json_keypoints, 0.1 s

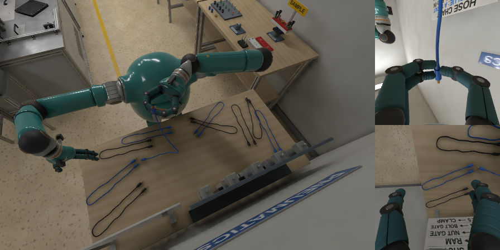R 315 -464 255, 0 0 -100, 0 100 0, 126, tips 0 -75 146, 12 74 147, -12 74 147. L 380 -107 528, 59 -80 -4, 81 59 2, 5, tips 0 13 129, 12 -10 130, -12 -10 131. Base. Camera 673 -126 974, -42 20 -88, 40 92 2
{"right": {"points": [314.5, -464.5, 375.2, 314.7, -537.5, 255.1, 314.6, -391.4, 255.2], "thumb": [0.0, -74.9, 145.6], "index": [11.5, 73.6, 146.7], "middle": [-11.5, 73.6, 146.7]}, "left": {"points": [309.0, -10.3, 533.3, 390.3, -99.3, 528.2, 369.8, -114.4, 527.7], "thumb": [0.0, 12.7, 129.0], "index": [11.5, -9.5, 129.6], "middle": [-11.5, -10.1, 130.7]}, "base": [0.0, 0.0, 0.000]}

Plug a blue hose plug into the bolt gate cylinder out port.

{"right": {"points": [314.6, -464.3, 375.2, 314.7, -537.3, 255.3, 314.7, -391.2, 255.2]}, "left": {"points": [298.6, 18.9, 522.7, 365.2, -76.5, 491.7, 347.8, -86.5, 491.5], "thumb": [0.0, -0.4, 120.6], "index": [11.5, 0.1, 124.2], "middle": [-11.5, 2.1, 123.9]}, "base": [-0.1, -0.1, 0.000]}
